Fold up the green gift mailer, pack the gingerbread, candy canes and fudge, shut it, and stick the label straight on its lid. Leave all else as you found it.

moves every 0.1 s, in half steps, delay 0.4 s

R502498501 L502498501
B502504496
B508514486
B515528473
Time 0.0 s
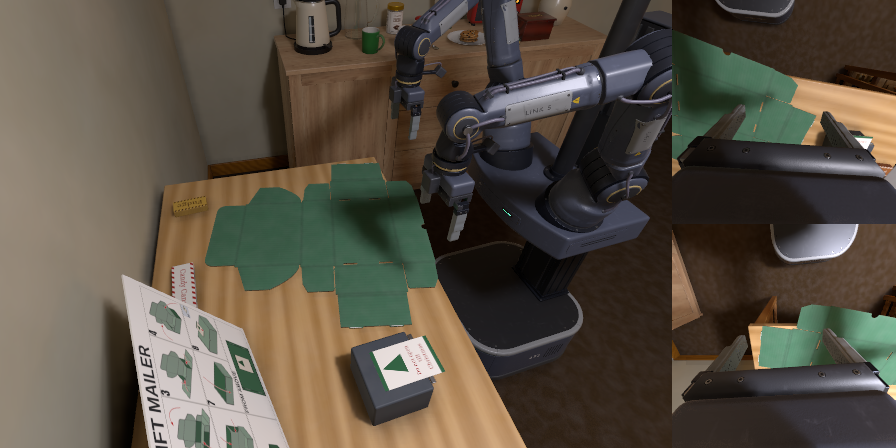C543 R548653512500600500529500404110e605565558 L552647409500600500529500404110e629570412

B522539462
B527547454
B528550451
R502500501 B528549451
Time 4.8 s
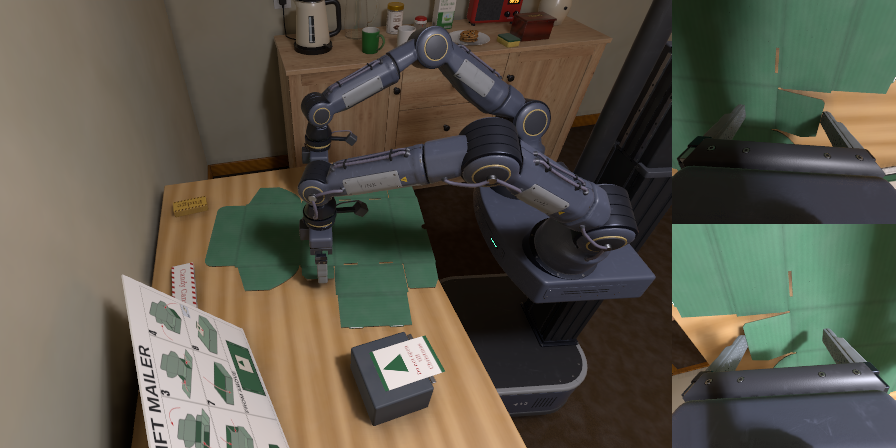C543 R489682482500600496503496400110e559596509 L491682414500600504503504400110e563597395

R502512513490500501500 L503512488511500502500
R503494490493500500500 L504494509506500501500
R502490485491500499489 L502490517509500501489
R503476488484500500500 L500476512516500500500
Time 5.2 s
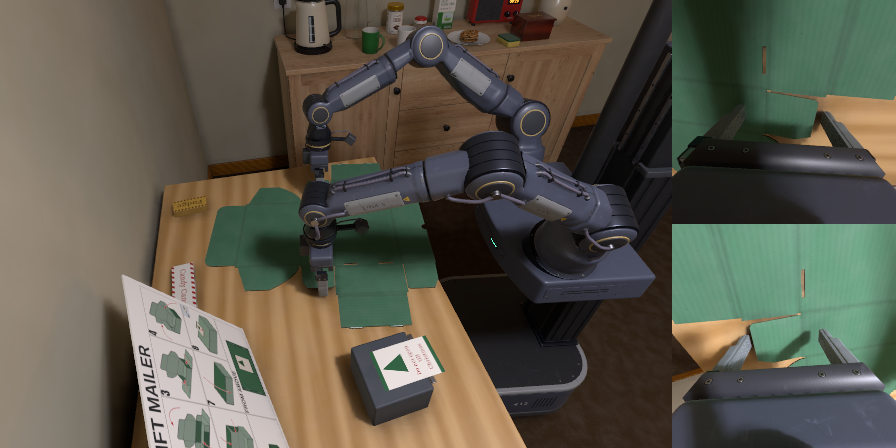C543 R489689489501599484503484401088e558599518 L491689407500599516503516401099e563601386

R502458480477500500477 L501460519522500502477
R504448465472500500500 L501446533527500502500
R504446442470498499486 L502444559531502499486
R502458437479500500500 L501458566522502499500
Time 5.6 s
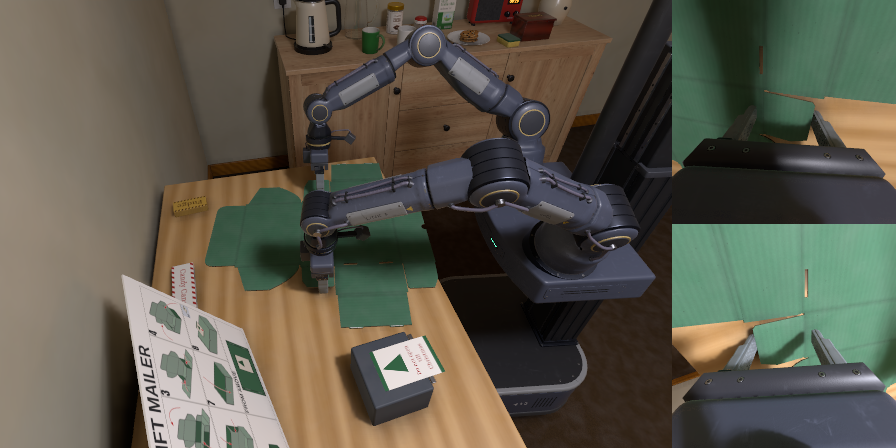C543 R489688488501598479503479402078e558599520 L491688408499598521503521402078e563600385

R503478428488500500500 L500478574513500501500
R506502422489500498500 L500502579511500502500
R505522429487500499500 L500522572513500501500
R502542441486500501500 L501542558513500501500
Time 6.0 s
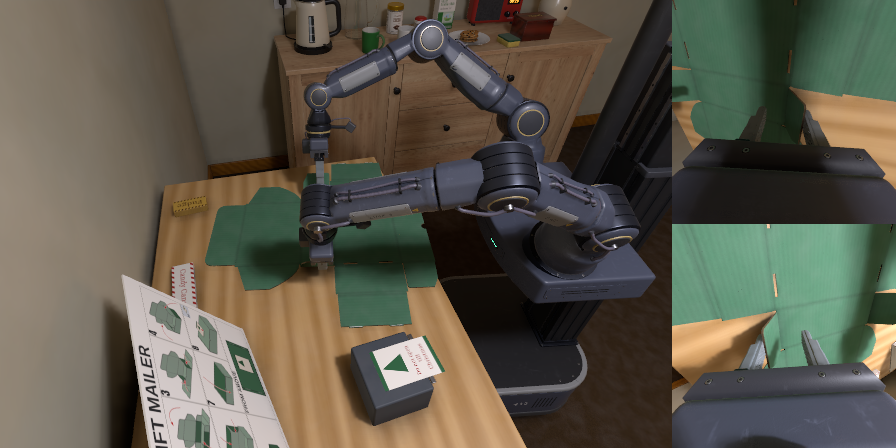C543 R489677481501592462503462408049e560598524 L491677416499592538503538408050e566599381

R504554454488500500500 L501554545512500500500
R503538476493500500500 L503538523507500500500
R503506495500500500500 L502508504500500500500
R503468523518500501500 L506468478481500501500
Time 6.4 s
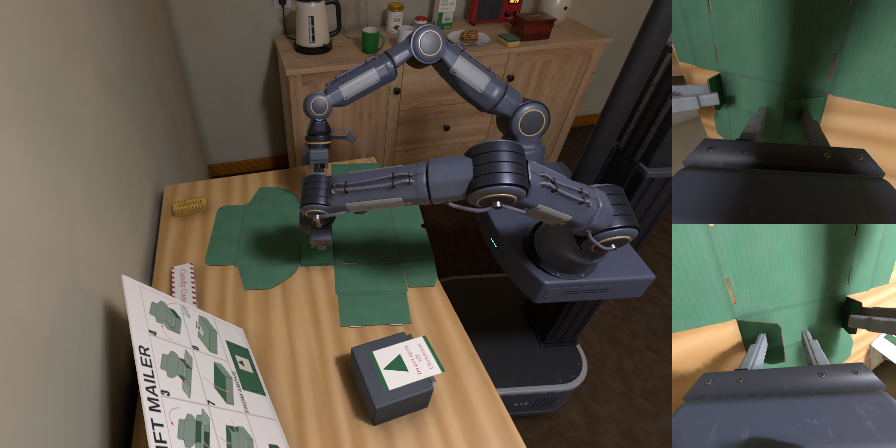C543 R490681463501588453502453412049e557601520 L491681433499588547502547412050e563602385

R506438550538500502500 L508438451463500499500
R514440571550500502500e528448468 L517438431452500499500
R526464578553498501514 L527464423445500498540
R558486555545486503500 L551494453450500498540
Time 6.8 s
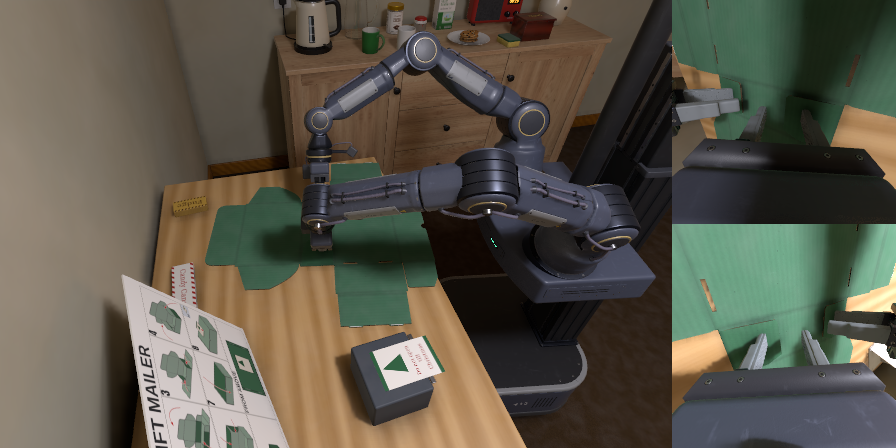C543 R490683462502589455502455411049e556601518 L491684434499589545503545411050e562602387

R590492525535470504500 L570514495461500500540
R601496506525456508500 L560526544477500500540
R590498497520450509500 L532536579491500499540
R579502491515444511500 L513554584498500499540e474530548
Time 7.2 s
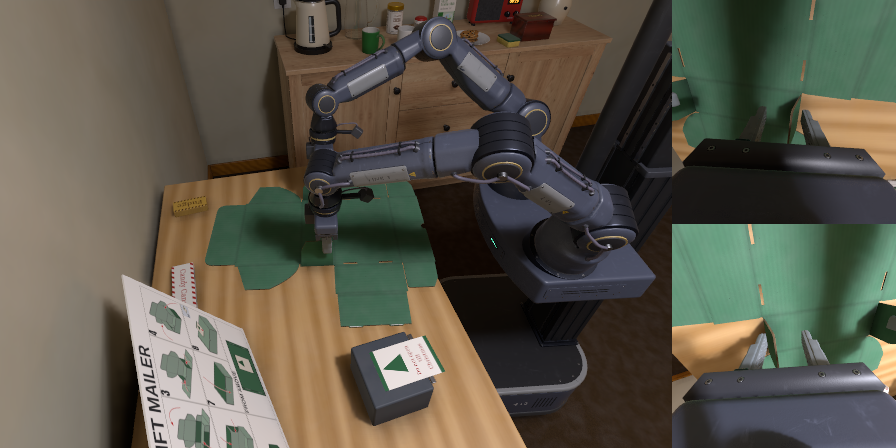C543 R496675476500599488507488401058e564590512 L497676421500599511503511401050e568591395

R576502489512440512500 L509564572e471536541
R576502489512440512500 L506546538500500500500e480526523
R577500487511440513500 L504524514
R575502486511440513500 L503514499
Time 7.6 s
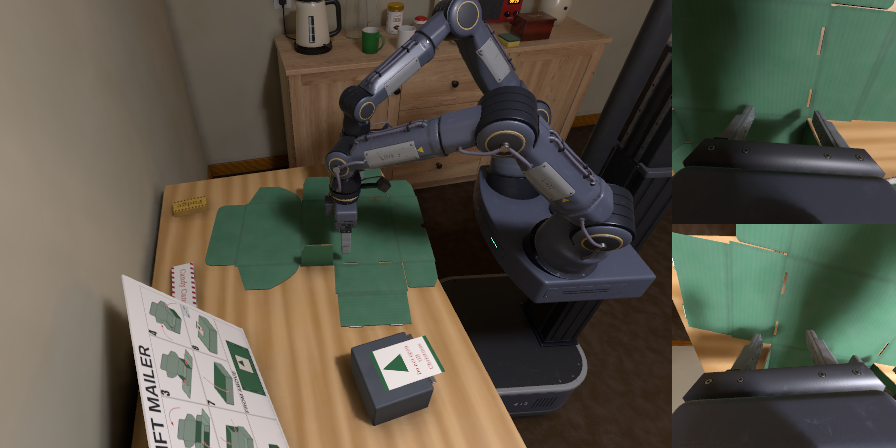C543 R513675476495600502537504407063e573580512 L505682432500600500503500400090e570588402

R574502488511440513500 L501512498
R574502488512438512500 L501514498
R573502487510440511500 L501518498
R574504485509440512500 L501520498
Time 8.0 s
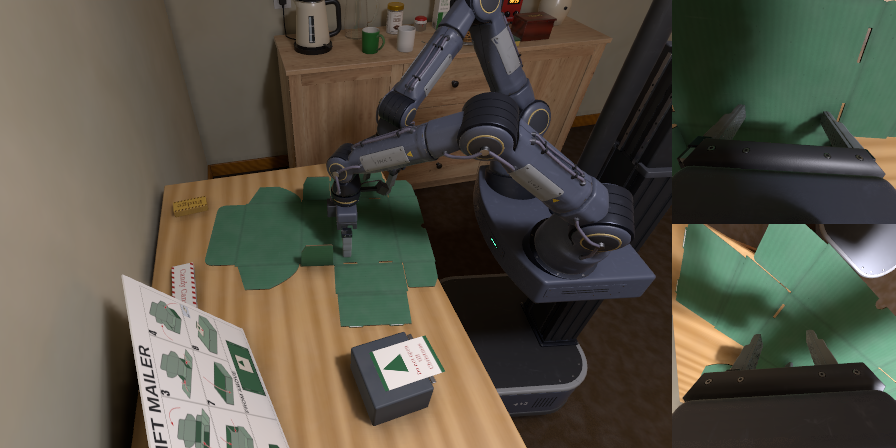C543 R529675474484598506572516433063e584572514 L506691440500600500503500400110e566593408

R570508488509444512500
R552532491508458510500
R534554494506470506500
R515542497
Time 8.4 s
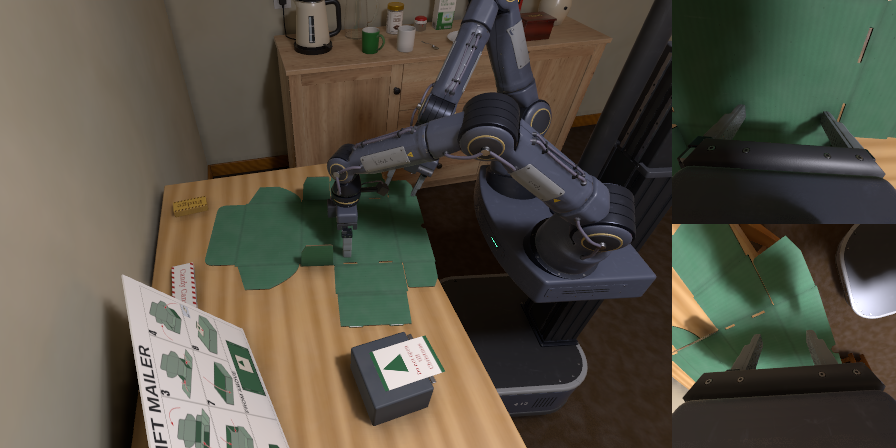C543 R547676471470596502593529479063e595566517 L506691440500600500503500400110e565593408

R507516500500496500500
hold
hold
hold
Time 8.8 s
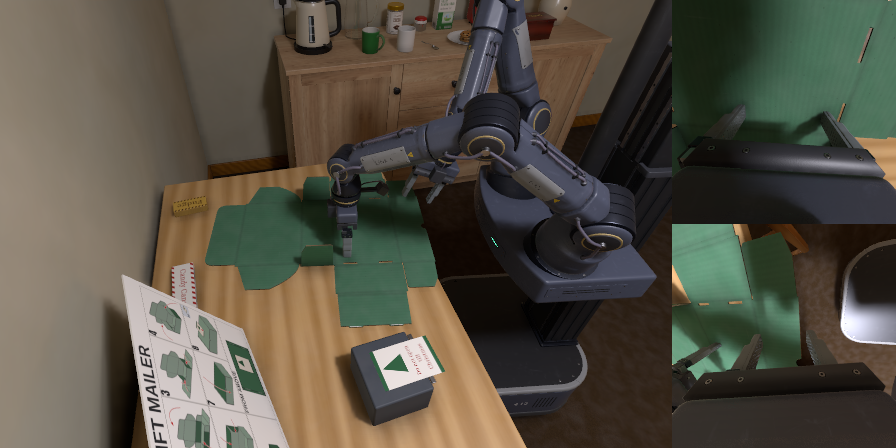C543 R555684470466594499594534503063e594567513 L506691440500600500503500400110e565593408

hold
R490526501
R479548504
R473538503
R471514502
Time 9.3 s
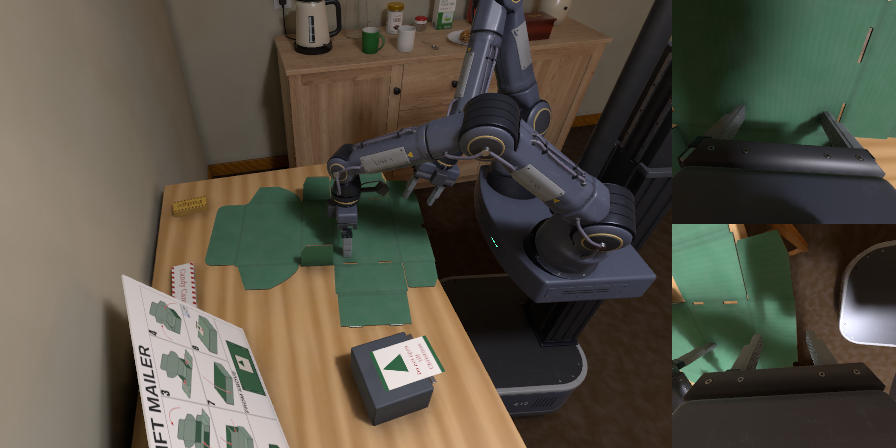C543 R555685470466594499594534503063e594567513 L506691440500600500503500400110e565593408

R481494501
R494482499
R494468499
R489460498
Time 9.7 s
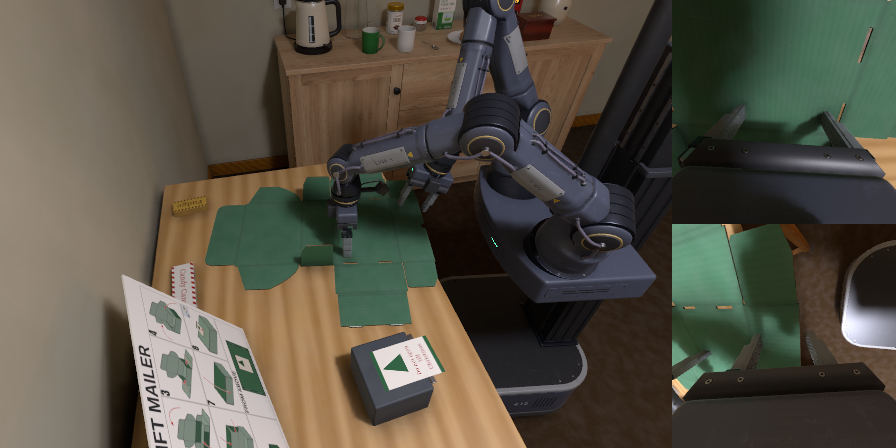C543 R552691470466594499594534502063e587569508 L506691440500600500503500400110e565593408

R483458497
R472454497 L503520499
R451450497497500501500
R431452494495500501500
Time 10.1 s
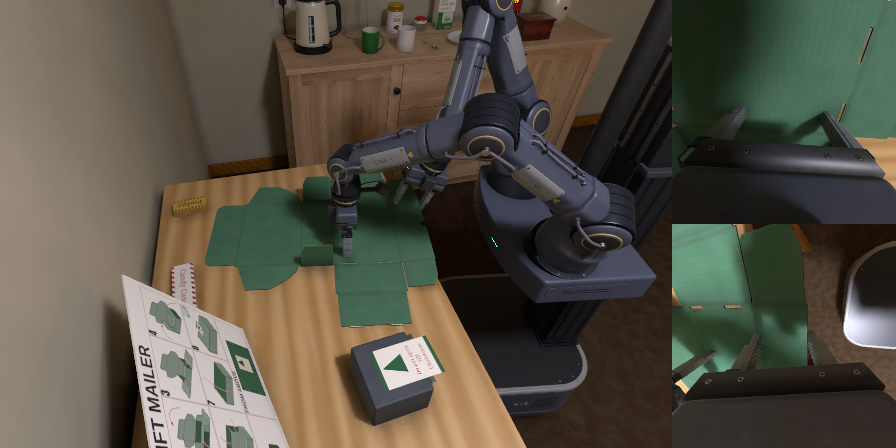C543 R549688470466594499594534503064e590568512 L505691440500600500503500400110e565593408

R417462495487500502500
R413478498480500502500
R414502500477502503500
R418522501480502502500
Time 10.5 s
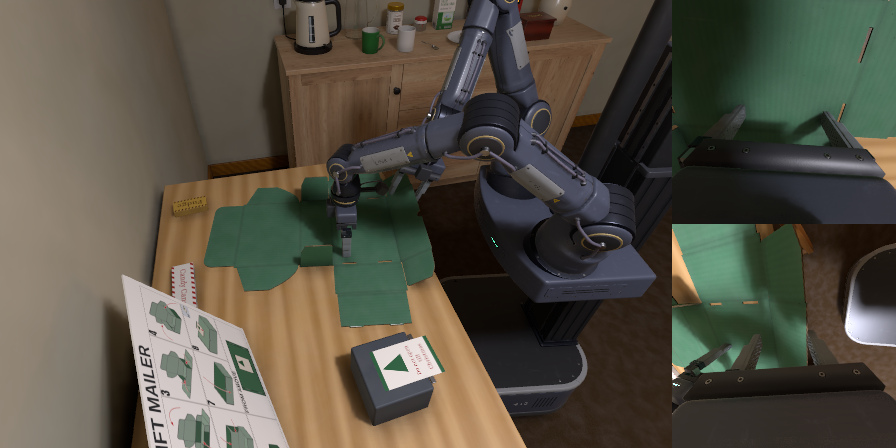C543 R542678470467594498594533503064e592568518 L505691440499600500504500400110e565594408

R433546500485500503500
R446560501489500503500
R471544502495500501500
R485526503
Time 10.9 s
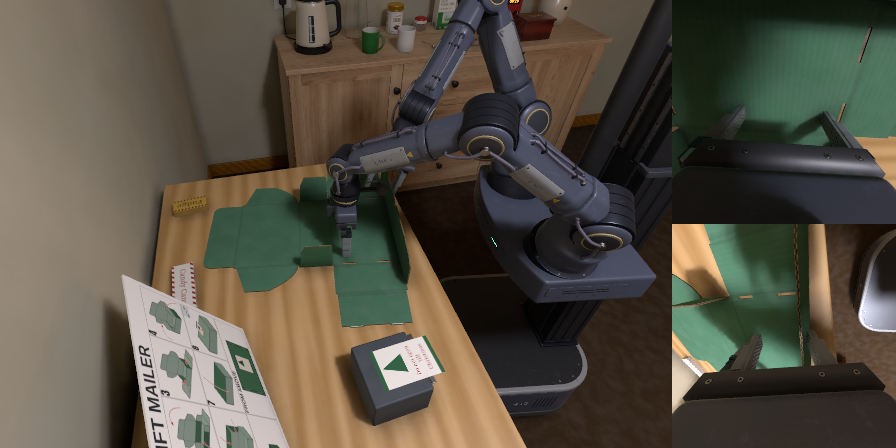C543 R525676470467593486594533498064e585573523 L505691440499600500504500400110e565593408

R496490502504500498500
R506450501510498492500
R504418500515496486500
R503410495519500479500 L507514492501502498460
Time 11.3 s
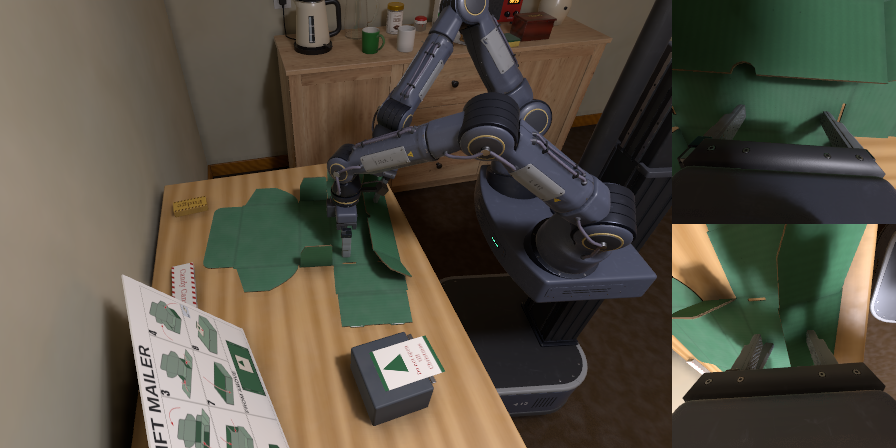C543 R518682469469593479595531496064e578578524 L505691440499600500504500400110e565594408

R494446490512522479500 L507488469501502498460
R490488482501544482500 L506458439500502500460
R486508480496556484500 L499440418502500501460
R483512481496558484540 L489446412500500500460
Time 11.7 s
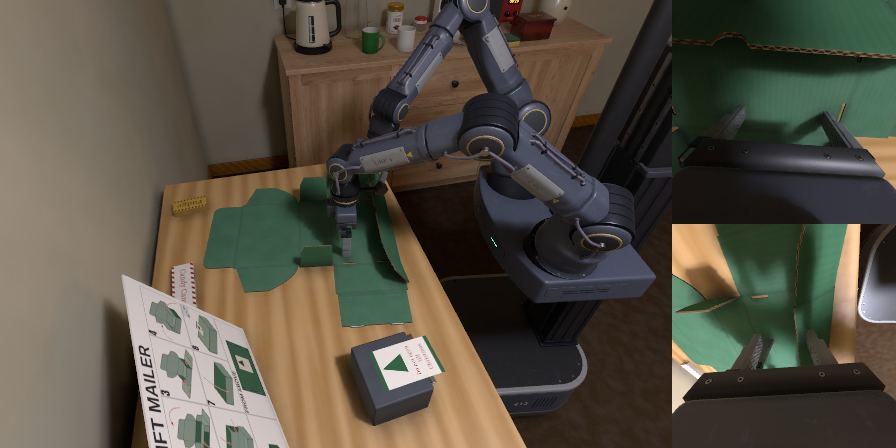C543 R518670470479597487598521499063e581576524 L505691440499600500504500400110e565593408

R485516482495558485540 L460466430500500500468
R487520483494558490540 L430480454
R490522485495558497540 L412488476
R494522483495556504540 L410492491
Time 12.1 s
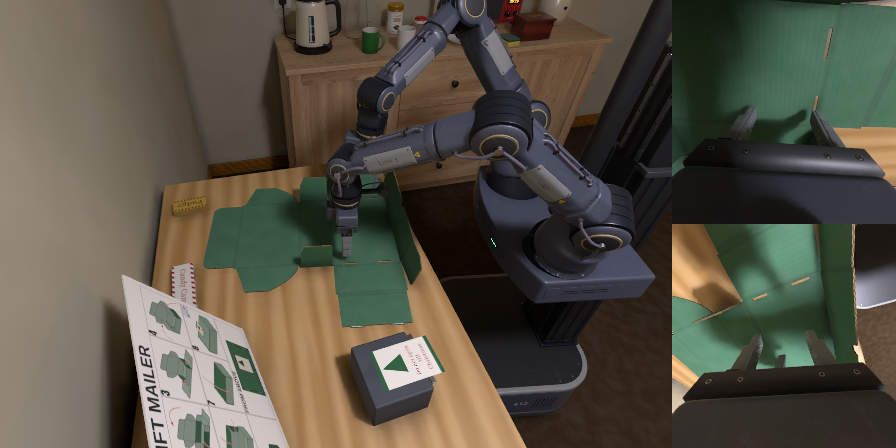C543 R516667467488599493596509473063e577578519 L505684429500600500503500400071e569589401

R499526481494558506540e497502477 L443496499
R499530481494558506540 L481500501500500500475
R500534484496558507540
R499540486496560507540
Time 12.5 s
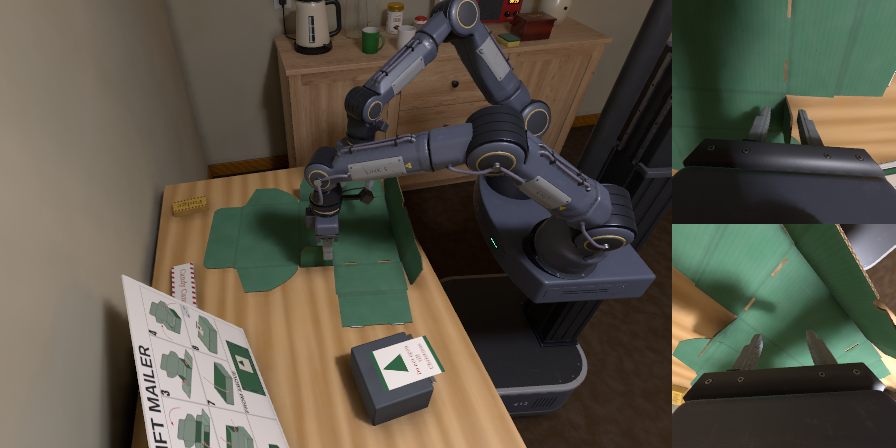C543 R512672463492599493572501431063e573580511 L489678417500600500503500400039e561600400

R500552488498560508528
R501560491498558508500
R503548495499538506500
R501526498
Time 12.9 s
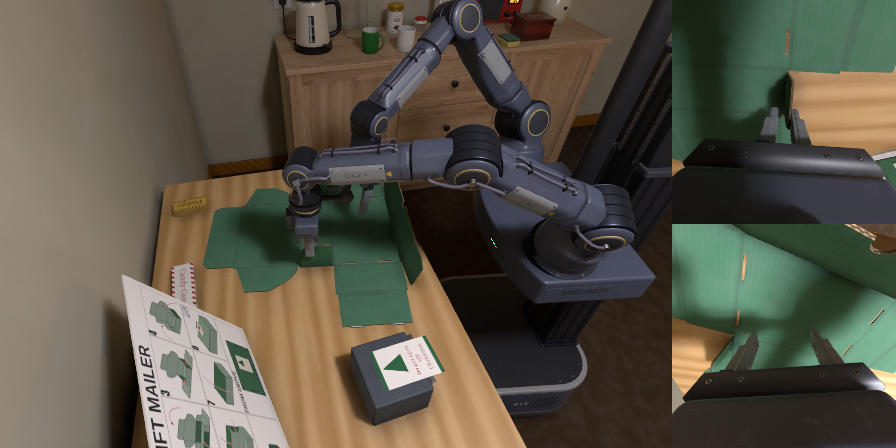C543 R512679459485599495536500407089e572580504 L484678417500600500503500400014e559604401

R502514501
R502512501500500500500
R502514501
R502520501
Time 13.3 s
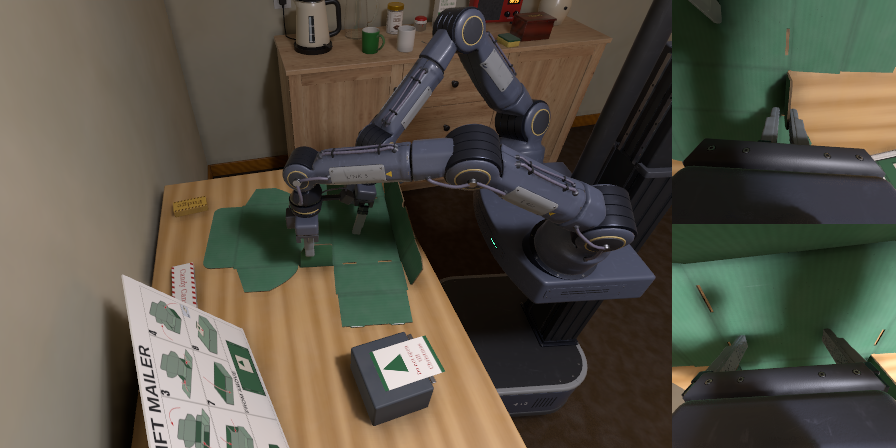C543 R511689457480598499504500400110e571582496 L484679417500600500503500400014e559603401

hold
hold
L500500500500500500497
hold
